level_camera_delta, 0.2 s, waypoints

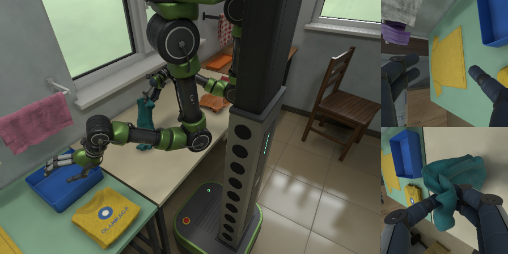R -238 613 986, -51 74 -43, 39 65 65, 0, tips 0 -8 141, 12 8 144, -12 8 144. L -455 592 501, -86 44 -24, 37 88 29, 70, tips 0 44 146, 12 -44 147, -12 -43 147. Base. Camera 979, -2 62 78, 100 3 0

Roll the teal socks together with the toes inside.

R520540540500500499501t500516492i500486494m500486494 L500500499500500500501t500500500i500500500m500500500 B500500500
